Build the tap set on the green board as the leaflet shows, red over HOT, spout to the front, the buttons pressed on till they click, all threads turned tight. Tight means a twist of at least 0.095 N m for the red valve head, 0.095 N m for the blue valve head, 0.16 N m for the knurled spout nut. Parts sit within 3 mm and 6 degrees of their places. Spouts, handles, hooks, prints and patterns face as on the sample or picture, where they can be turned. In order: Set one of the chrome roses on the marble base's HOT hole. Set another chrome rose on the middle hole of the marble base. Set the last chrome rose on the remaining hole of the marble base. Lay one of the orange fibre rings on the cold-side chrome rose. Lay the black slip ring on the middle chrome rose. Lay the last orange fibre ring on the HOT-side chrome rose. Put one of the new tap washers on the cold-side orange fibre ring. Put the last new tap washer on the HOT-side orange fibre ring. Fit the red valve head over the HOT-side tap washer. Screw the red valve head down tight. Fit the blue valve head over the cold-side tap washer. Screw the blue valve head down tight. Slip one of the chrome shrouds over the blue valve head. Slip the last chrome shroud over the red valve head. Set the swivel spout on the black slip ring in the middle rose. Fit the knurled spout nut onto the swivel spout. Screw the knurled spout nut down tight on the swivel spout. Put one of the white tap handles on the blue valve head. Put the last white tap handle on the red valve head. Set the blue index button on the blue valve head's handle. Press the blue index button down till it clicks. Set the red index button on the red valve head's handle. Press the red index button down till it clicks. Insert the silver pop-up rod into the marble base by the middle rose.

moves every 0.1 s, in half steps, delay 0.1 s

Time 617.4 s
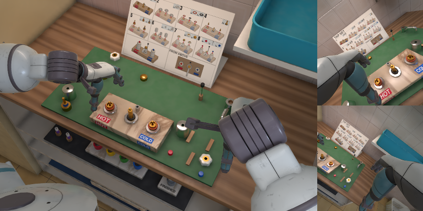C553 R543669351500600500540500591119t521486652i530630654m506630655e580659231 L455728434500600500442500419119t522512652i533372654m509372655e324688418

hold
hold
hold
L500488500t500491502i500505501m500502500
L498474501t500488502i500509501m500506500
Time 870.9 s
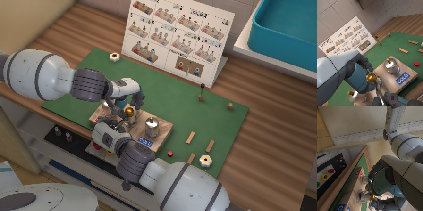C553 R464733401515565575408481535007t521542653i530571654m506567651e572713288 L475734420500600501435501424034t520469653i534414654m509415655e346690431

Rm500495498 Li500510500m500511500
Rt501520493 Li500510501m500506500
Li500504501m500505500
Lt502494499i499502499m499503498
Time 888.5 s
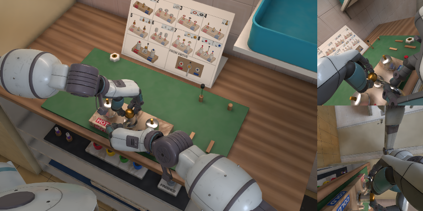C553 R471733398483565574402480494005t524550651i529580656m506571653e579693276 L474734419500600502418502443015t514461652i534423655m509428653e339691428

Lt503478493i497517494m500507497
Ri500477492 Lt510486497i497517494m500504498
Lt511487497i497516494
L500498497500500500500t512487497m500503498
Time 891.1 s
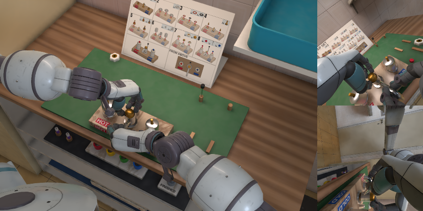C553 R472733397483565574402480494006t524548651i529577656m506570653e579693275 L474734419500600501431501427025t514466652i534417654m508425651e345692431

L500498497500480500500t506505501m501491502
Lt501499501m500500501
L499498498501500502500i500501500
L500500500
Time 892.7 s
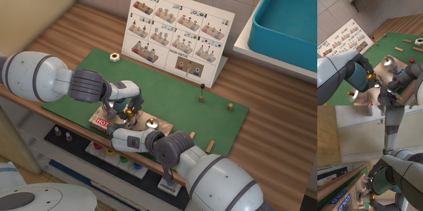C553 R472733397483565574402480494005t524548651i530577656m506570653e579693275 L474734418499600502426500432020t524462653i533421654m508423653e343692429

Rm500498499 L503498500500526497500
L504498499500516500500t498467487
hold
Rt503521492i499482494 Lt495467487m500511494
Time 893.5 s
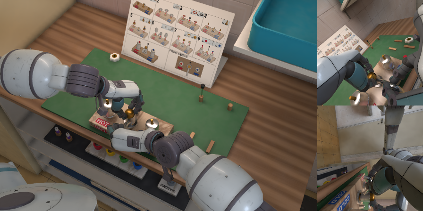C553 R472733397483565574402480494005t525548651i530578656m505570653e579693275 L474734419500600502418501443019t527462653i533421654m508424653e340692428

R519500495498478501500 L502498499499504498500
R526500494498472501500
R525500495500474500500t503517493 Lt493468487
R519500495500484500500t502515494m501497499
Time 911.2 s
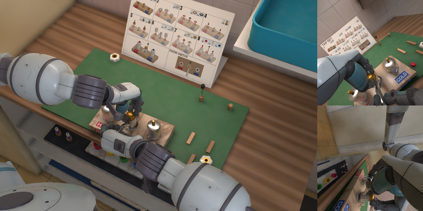C553 R468733396500565576403481516004t526552650i530581657m505571653e578692277 L475733416500600502434501425019t524464653i534423655m508424654e348693432

L502500499500530500500
L503500497499530498500t499466487i497519493m499513493
L503500497499530498500
Rt501517493i499476492m501496498 L503500497499524498500t495466487
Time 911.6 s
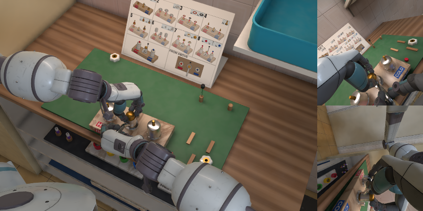C553 R468733396500565576403481516004t526552650i530581657m505571653e578692277 L475734416500600502420501440019t527464653i534423655m508425654e343692429

L503500497499516498500
L503500497500512500500t494465486i497520493
L503500497500512500500
L504500499497512500500
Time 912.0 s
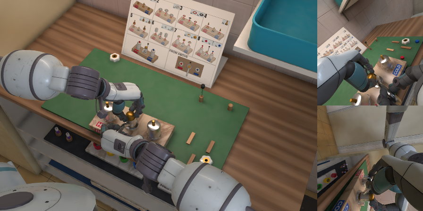C553 R468732396500565576403481516004t526552650i530581657m506572653e578692277 L475734416500600503415501447018t527463653i535423655m507425654e341691428

L504500499497512500500
L503500497499512498500t492465486m501513494
L503500497499512498500
L505500496500512500500
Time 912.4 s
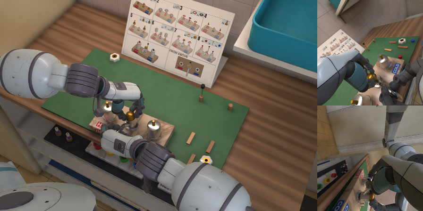C553 R468732396500565576403481516004t526552650i530581657m506572653e578692277 L475734416501600502412501453018t522462653i535423655m507426653e339691427

L505500496498512501500t496467487m501512495
L505500496498512501500
R502500499500500500500 L502500499500498500500
hold
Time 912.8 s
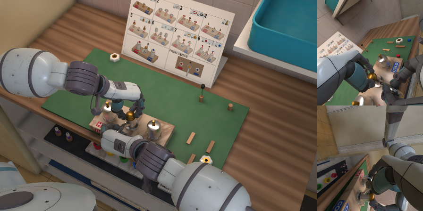C553 R468732396500565576403481516004t526552650i530581657m506572653e578692277 L475734416500600503410501455018t522463653i535422655m508426654e338691427

hold
L503500497
hold
R502500499t502518493m500496499 L503500497498500501500t495469488i496520493m500510495
R497500500500504500500 L503500497500486500500i496519493
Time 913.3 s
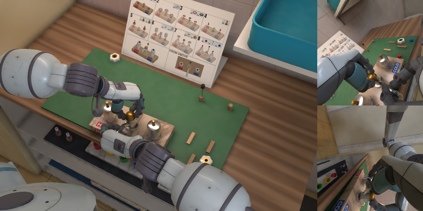C553 R468732396500565576403481516004t526552650i530581657m506572653e578693277 L475734416500600503412502453018t521463653i535423655m508426654e339691427

R494500500500510500500 L503500497500474500500t495472490i496518494m501509496
R496500501t502514494i499479494m500498499 L502500499498482501500m501509495
Rt502516494 Lm501510495
Rt502516493 L502500499497500500500
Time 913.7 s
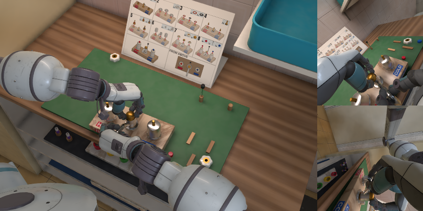C553 R467733396504565576404481521005t525550651i529580657m505571654e578698278 L475734416500600503418502443018t517462653i535423655m508425654e342692429

hold
Ri500481494
Rt502511496i500487496m500499500 Lt500480494i497512496m500508497
Rt500503499i500496499 Lt500494499i499504499m500502499
Rt500499500i499500500m500501500 Lt500501500i500499500m500499500
Ri499501500
R500500500t500499500m500502500 Li500499500m500499500
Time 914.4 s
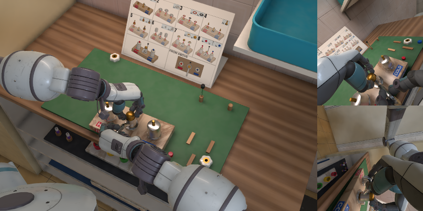C553 R467732396504565576404481521008t525548651i529582657m505572653e578698278 L475733416500600503418502443022t517465653i536422655m508423654e342692429

Ri500501500m500502500 Lt500500499i500499500m500499500
Rt500497500i500503499m500504500 Lt500503500i500497500m500496500
Rt498490501i500506498m500508500 Lt502506500i499491499m500491500
Rt497482502m500511501 Lt503510500i499490499m501488500
Rt497482502i501506499m500512501 Lt503510500i499489499m501488500
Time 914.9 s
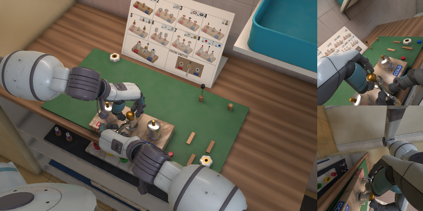C553 R467732396503565576404481521023t524539652i529587655m505580654e578698278 L475733416500600502418501443035t519470653i535414655m509415654e341692429

Rm500510501 Lt502507500i499493500
hold
Rt499498500
Ri500499500 Lt501500500
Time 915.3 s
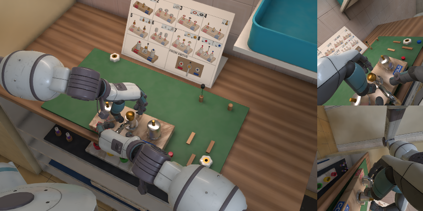C553 R467732396503565576404481521042t522527653i530590655m505589655e578698278 L475733416500600502418501443049t521477653i534408655m509407654e341692429

hold
R500498500
R499496498
R499494493
R498492488
R499486483
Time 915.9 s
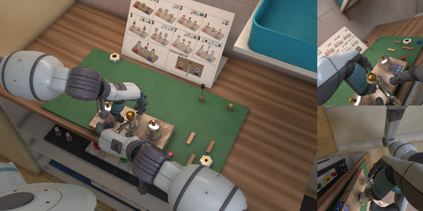C553 R467732395504565576404481521042t522527653i530589655m505590655e578697278 L475734416500600502418501443049t521477653i534408655m509407654e341692429

R498480476
R499472467
R499468464
R501470476
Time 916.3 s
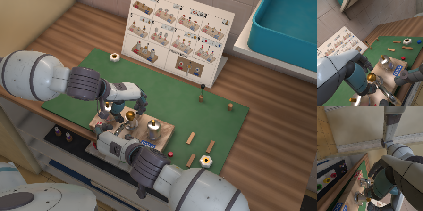C553 R467727389503565576404481521042t522527653i530589655m505590655e579694273 L475734416500600502418501443049t521477653i534408655m509407654e341692429

R501474492
R500470500
R503460500498502501500
R516452494497508505500
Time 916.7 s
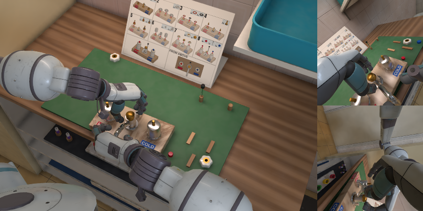C553 R467720387504565576404481521042t522527653i530589655m505590655e580688272 L475734416500600502418501443049t521477653i534408655m509407654e341692429

R528448487494516508500
R540450482489524512500
R544454481489530515500
R546460480487532516500e509486461
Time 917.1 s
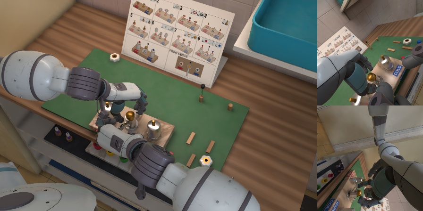C553 R473710384509570571409476535042t521527653i530589655m505590655e581685266 L475733416500600502418501443049t521477653i534408655m509407654e341692429

R549462480487532516500
R549460480487532516500 L500502500
R549462480488532513500
R549464480488532513500
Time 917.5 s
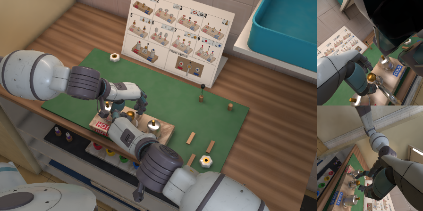C553 R484702379516577562423470557042t521527653i530589655m505590655e582680258 L475734416500600502418501443049t521477653i534408655m509407654e341692429

R549464480487532516500
R550462479487532516500 L500498500
R550462479486532514500e500460466 L500496500
R549464480488532513500 L500494500
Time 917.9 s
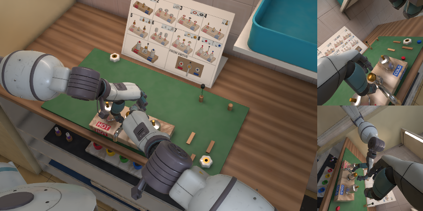C553 R494695374520584550442469575042t521527653i530589655m505590655e583675251 L475733416500600502418501443049t521477653i534408655m509407654e341692429

R550464482488532513500 L498494501
R551464480486532514500 L500490500
R551462480486532514500 L500484500
R550462479488532513500 L502472499
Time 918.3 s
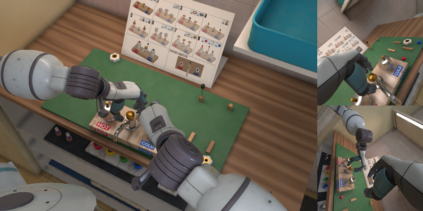C553 R505687369520591537464472589042t521527653i530589655m505590655e582668245 L475731416500600502418501443049t521477653i534408655m509407654e342692429

R551464480488532513500e495468475 L505464496500502500500
R551464480486532514500e494462474 L519464489501510502500
R551464480486532514500 L534470482501520502500
R551464480488532513500 L546480477500528500500
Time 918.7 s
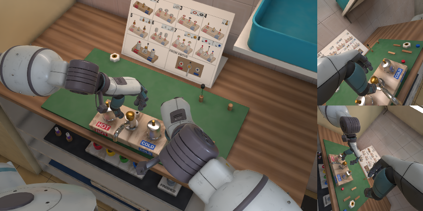C553 R516680364517596523489478597042t521527653i530589655m505590655e581661240 L478724414500600503415502447049t521477653i534408655m509407654e347691431

R551466480488532513500 L551492473498534501500
R553464482486530514500 L552498472498536501500
R553464479486530514500 L552500472499536498500
R553466479488532513500 L552502472499536498500e543506516
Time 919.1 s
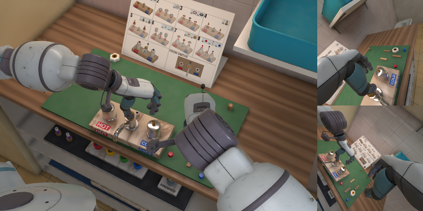C553 R526673360510599511513488598042t521527653i530589655m505590655e580657237 L488723409500600503405500469049t521477653i534408655m509407654e357693435

R551468480488532513500e491474486 L549502472499536498500e550502513
R545480483489526512500 L551502470500538500500e553506516
R535492486492520509500 L552502472498538501500
R519506492 L553504473497536500500
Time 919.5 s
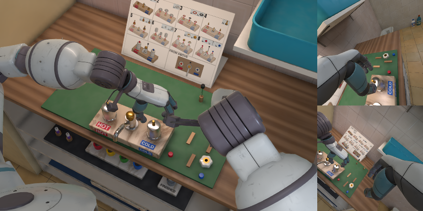C553 R536667355501600502534498594042t521527653i530589655m505590655e578654234 L499723402500600502400500496049t521477653i534408655m509407654e369694439

R507510499 L552504472499536498500
R498510501499500498500 L549504472500536500500
L551500473500536500500
R500500500 L552500472499536498500e566506507
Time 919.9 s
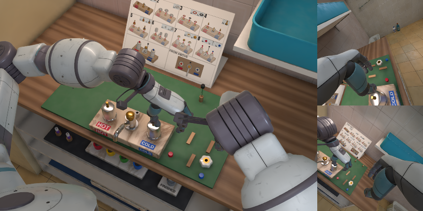C553 R537669355501600500537500593042t521527653i530589655m505590655e579654234 L510724396500600502403500523049t521477653i534408655m509407654e383697441

L546502474499532498500
L528502484500520500500
hold
hold
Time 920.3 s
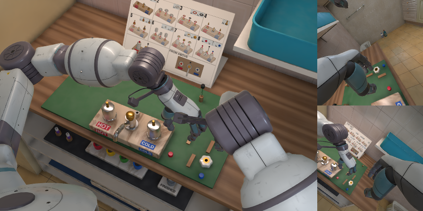C553 R538669354501600500537500593042t521527653i530589655m505590655e579654234 L518724392500600501409500541049t521477653i534408655m509407654e392698442

hold
hold
hold
L503500500
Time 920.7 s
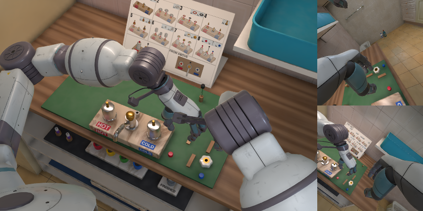C553 R538669355501600500537499593042t521527653i530589655m505590655e579654234 L518724392501600501409500541049t521477653i534408655m509407654e391698442

L501500502
hold
hold
hold
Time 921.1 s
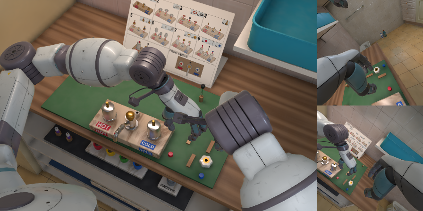C553 R538669355501600500537499593042t521527653i530589655m505590655e579654234 L518724392501600501409500541049t521477653i534408655m509407654e392698442

L522502489498514501500
L543502477498530501500
L555504469500536500500
L554506471500536500500
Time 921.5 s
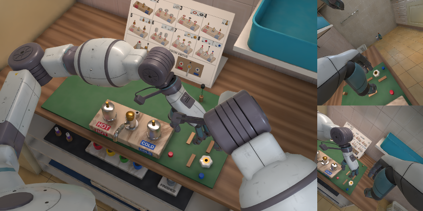C553 R538669355501600500537499593042t521527653i530589655m505590655e579654234 L525725388501600501417500556049t521477653i534408655m509407654e402700441

L551508473500536500500e579510491
L549514474500536500500e575510489
L543526477500536500500e568516487
L537538479498536501500e561524485
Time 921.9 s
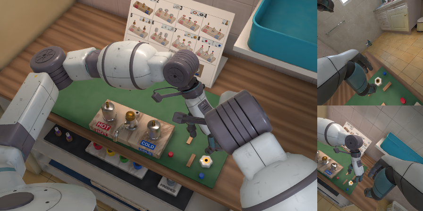C553 R538669354501600500537499593042t521527653i530589655m505590655e579654234 L535728383500600500435500576049t521477653i534408655m509407654e418703439

L524548488498536501500e548528486
L513552494500536500500e532530489
L503550500500530500500
L500542500500524500500
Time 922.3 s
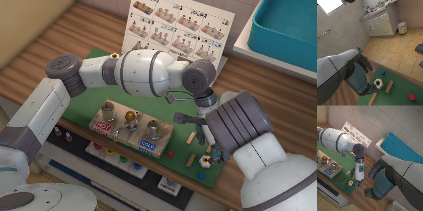C553 R538669355501600500537500593042t521527653i530589655m505590655e579654234 L539738381500600499456500590049t521477653i534408655m509407654e426709436

L500528500
L500518500500504500500
L499508498
hold
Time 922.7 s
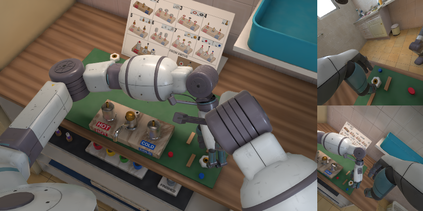C553 R538669355501600500537499593042t521527653i530589655m505590655e579654234 L538743381500600499461501592049t521477653i534408655m509407654e427711436

hold
hold
L501510502
L501520502
L501524502
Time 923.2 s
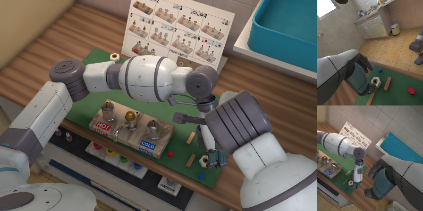C553 R538669354501600500537499593042t521527653i530589655m505590655e579654234 L539744381500600499461501592049t521477653i534408655m509407654e427712436

L501524502503500500500
L501526502
L502526499e497506500
L502526499e494506500
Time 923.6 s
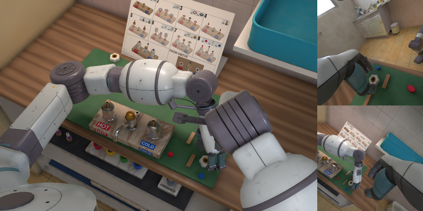C553 R538669354501600500537499593042t521527653i530589655m505590655e579654234 L539749381500600500461499592049t521477653i534408655m509407654e427714435

L501526502e494508500
L498522501
L500514500
L500506500
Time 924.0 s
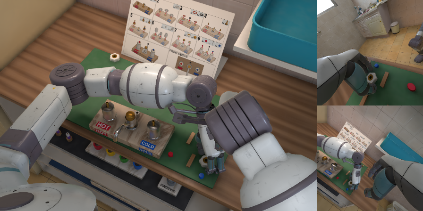C553 R538669355501600500537499593042t521527653i530589655m505590655e579654234 L539754381500600500461500592049t521477653i534408655m509407654e426716435

hold
L500502500
hold
Lt500499500i500501500m500501500
Lt500496500i500505500m500504500
hold
Lt500496500m500504500
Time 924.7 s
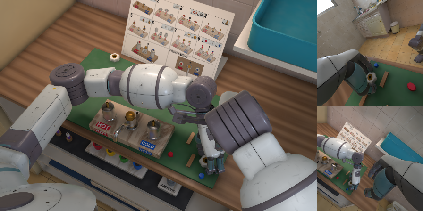C553 R538669354501600500537499593042t521527653i530589655m505590655e579654234 L539754381500600500461500592044t521475653i534410655m509410654e426716435

Lt500497500i500505500m500504500
Lt500497500i500505500m500504500
Lt500496500i500506500m500504500
Lt500501500i500506499m500499500
Li500507499
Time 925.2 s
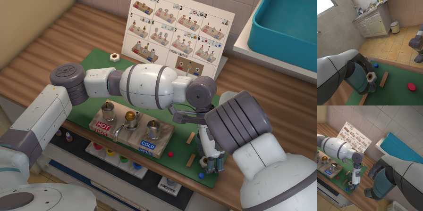C553 R538669354501600500537499593042t521527653i530589655m505590655e579654234 L539754381500600500461500592038t521473653i534413655m509414654e426716435

Lt500497500i499503500m500502500
Lt501489499i499505499m499506499
Lt502481497i498508498m499509498
Lt502480495i499509497m499509497
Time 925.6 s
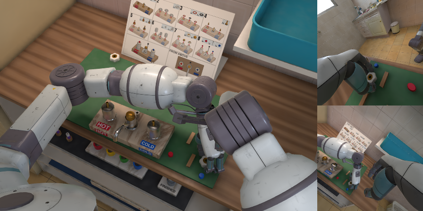C553 R538669354501600500537499593042t521527653i530589655m505590655e579654234 L539754381500600500461500592037t521472653i534415655m509415654e426716435

Lt502479495i499511497m500509497
L500500500m500509497
L500488500t501480496
L498472501499498498500
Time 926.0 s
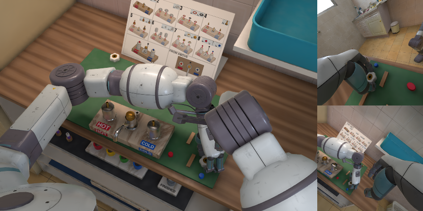C553 R538669355501600500537499593042t521527653i530589655m505590655e579654234 L539754381500600501461499592035t522471653i534416654m509415654e426716435

L490452506499490498500
L475436513500482500500
L449430527500472500500e434460521
L428434539500466500500e403460524
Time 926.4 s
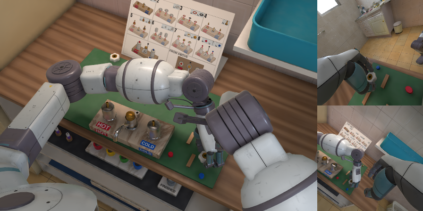C553 R538669355501600500537499593042t521527653i530589655m505590655e579654234 L535743383500600500453500588035t521471653i534416654m509415654e419710438

L415438548500464500500e385460521
L411442549498464501500
L413444549498464501500
L413446549498464501500
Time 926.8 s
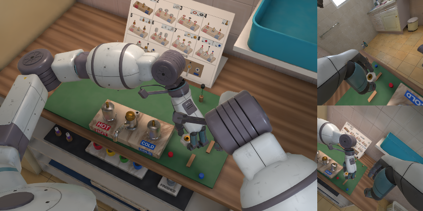C553 R537669355501600500537499593042t521527653i530589655m505590655e579654234 L518731393500600500431500573035t521471653i534416654m509415654e394702441

L413446549500464500500
L412454548500464500500e385464487
L428478539498468501500e401472484
L448504528498476501500
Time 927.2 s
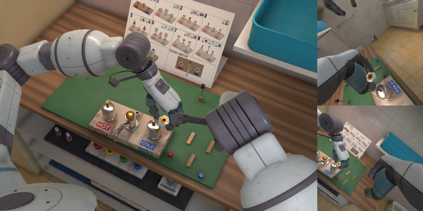C553 R538669355501600500537499593042t521527653i530589655m505590655e579654234 L500720404500600501414500552035t521471653i534416654m509415654e370696439

L474522516
L492526506500496500500
L501518502
L500506500501500502500
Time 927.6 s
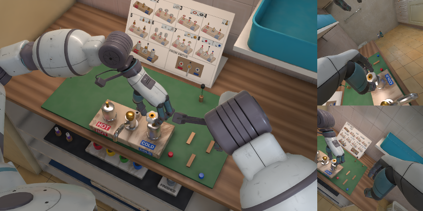C553 R538669355501600500537499593042t521527653i530589655m505590655e579654234 L495724406500600500410500545035t521471653i534416654m509415654e364697437

hold
hold
L503500497500496500500t503476494i498512498m499511497
L506502498500492500500t504465489i497517495m499517494
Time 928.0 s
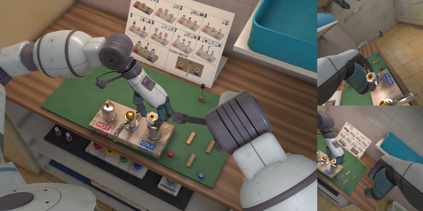C553 R538669354501600500537499593042t521527653i530589655m505590655e579654234 L495724406500600500410499544035t521471653i534416654m509415654e365697437

L505502496500490500500t505463488i497518495
L503502497499492498500t505462487i497519494m499518493
L502506499499494498500
L500510500500498500500
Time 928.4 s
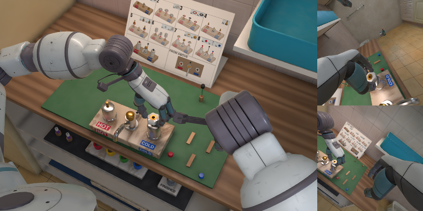C553 R538669354501600500537499593042t521527653i530589655m505590655e579654234 L496725406500600500408500539034t521471653i533416655m508416654e364697437

L500516500
L502520499
L500528500
L501534502t504463488i498520494
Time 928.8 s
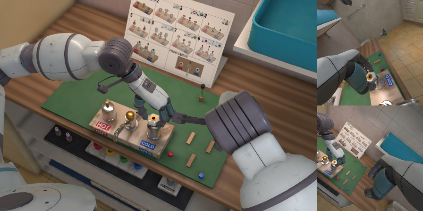C553 R537668354501600500537499593042t521527653i530589655m505590655e579654234 L495726406500600500408500538034t521471653i533416655m508416654e364697437

L501536502
L501532502
L501528502
L501528502
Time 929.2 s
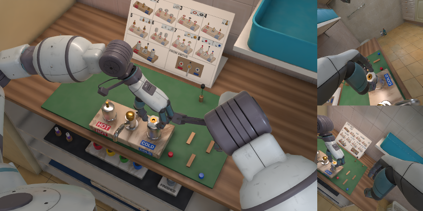C553 R537669354501600500537499593042t521527653i530589655m505590655e579654234 L495729405500600500408500538034t521471653i534417655m508416654e364698437

L501528502
L501528502
L501526502
L501526502
